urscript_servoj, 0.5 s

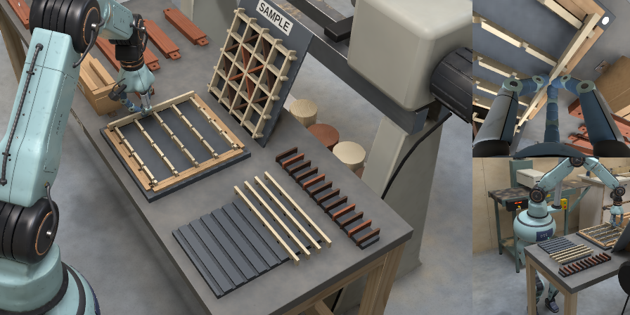R joints -44 34 91 -11 48 -38, 382 375 50, 3 -2 -100, 2 100 -2, 2, tips 0 -12 145, 5 5 144, -5 5 143. Torso joints 244. Base. Camera -65 -781 1092, 38 59 -71, 84 -55 -1
servoj([-0.7686, 0.5990, 1.5881, -0.1994, 0.8387, -0.6598])
rq_move(252)
set_thumb([0.000, -0.012, 0.145])
set_index([0.005, 0.005, 0.144])
set_middle([-0.005, 0.005, 0.143])
set_torso([0.244])
set_base([0.000, 0.000, 0.0000])

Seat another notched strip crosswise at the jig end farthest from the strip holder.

servoj([-0.7661, 0.6154, 1.5932, -0.2035, 0.8164, -0.6564])
rq_move(215)
set_thumb([0.000, 0.012, 0.129])
set_index([-0.020, -0.012, 0.121])
set_middle([0.020, -0.012, 0.121])
set_base([0.000, 0.000, 0.0001])
